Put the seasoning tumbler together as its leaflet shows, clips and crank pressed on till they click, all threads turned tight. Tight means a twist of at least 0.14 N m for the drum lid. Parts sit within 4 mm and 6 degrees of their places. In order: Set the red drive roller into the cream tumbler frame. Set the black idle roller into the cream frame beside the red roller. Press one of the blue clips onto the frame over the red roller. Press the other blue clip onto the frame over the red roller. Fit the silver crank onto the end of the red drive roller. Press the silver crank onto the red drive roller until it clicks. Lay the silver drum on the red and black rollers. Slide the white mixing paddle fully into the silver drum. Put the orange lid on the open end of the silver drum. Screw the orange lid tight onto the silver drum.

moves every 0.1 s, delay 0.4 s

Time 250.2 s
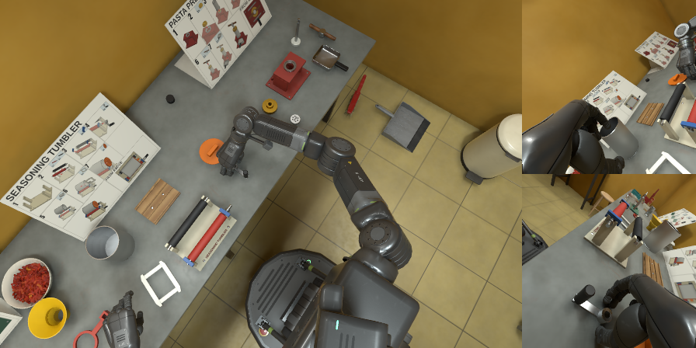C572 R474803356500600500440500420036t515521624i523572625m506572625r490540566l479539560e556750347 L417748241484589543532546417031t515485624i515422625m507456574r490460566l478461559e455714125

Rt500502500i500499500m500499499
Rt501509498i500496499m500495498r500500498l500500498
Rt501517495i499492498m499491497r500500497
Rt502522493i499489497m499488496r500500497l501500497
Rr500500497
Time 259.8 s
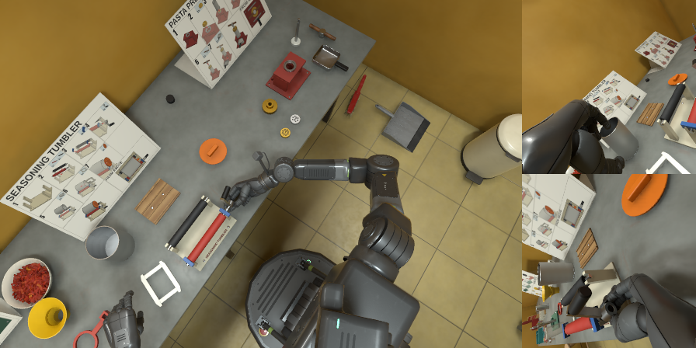C572 R473787315444499417442572538000t504551617i524555624m506555625r490543556l478541551e593761338 L418748241483589543532546417031t515485624i515422625m507456574r490460566l478461559e455714125

R506496508i495476488m499476485
R506497509
Rt516529481i495475487
Ri495474486
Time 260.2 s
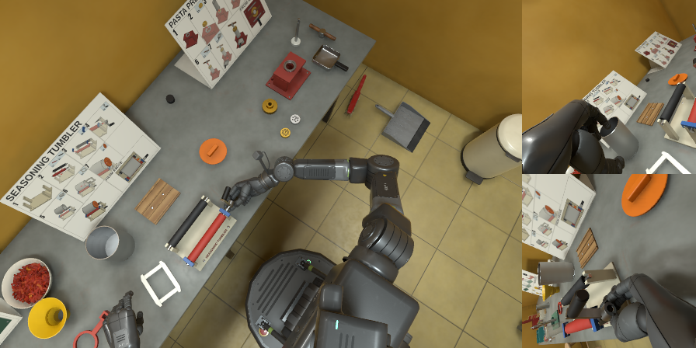C572 R474787315445499417442572538000t504551617i524556625m506555625r490543556l478541551e593761338 L417748241484589543532546417031t515485624i515422625m507456574r490460566l478461559e456714125

Rm498475484
hold
hold
R504496506i494475487m497474484 L506499506500499499500t500497500i500503500
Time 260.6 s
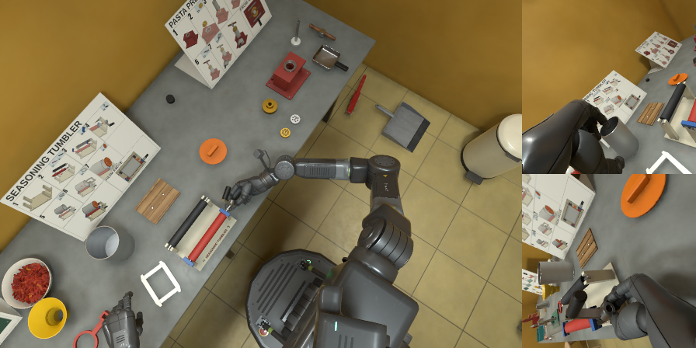C572 R474787316445499416441572537000t505552617i523556625m506556626r490543556l478541551e594761338 L417748240484589543532546417031t515485624i515422625m507456574r490460566l478461559e456714125

Rt514529480i495480489 L511501512500497497500t500496500i500504500
L519503523501494495500t500487498i501513498m500500498r500500498l501500499
L527504532501491492500t499500500i500501500m499500500r500500501l501500501
Ri496484491 L535505544502488490500t500501500r500500501
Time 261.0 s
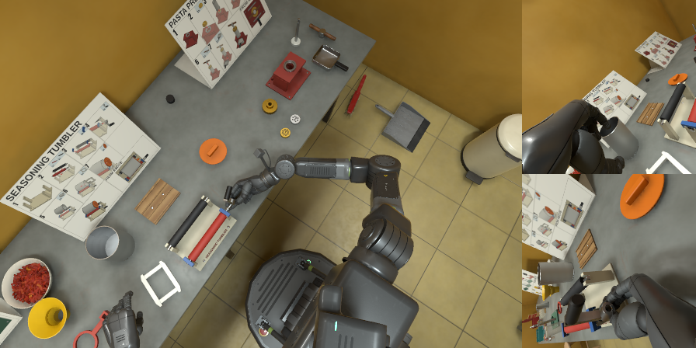C572 R475787317445499417441572538000t507553617i523552624m507557626r490543556l478541551e594761338 L417748241484589543532546417031t515485624i515422625m507456574r490460566l478461559e455714125

L539505550503486488500t500504501m500500501
L541506554503484487500e477558571
L542506554503484487500e484554581
L543506554503484487500e492549589
